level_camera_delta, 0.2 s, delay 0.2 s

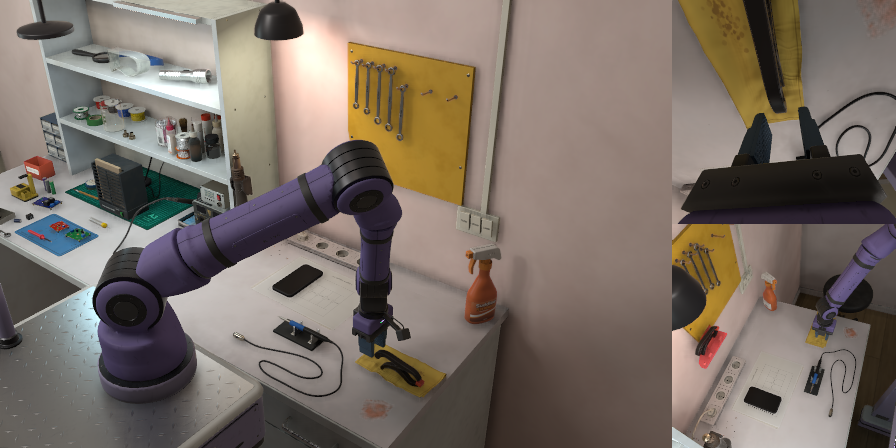R 73 1110 1297, 0 100 0, -63 0 -78, 36. Camera 1167, -1 51 86, 100 1 0

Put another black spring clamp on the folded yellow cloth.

R471442556502500499500
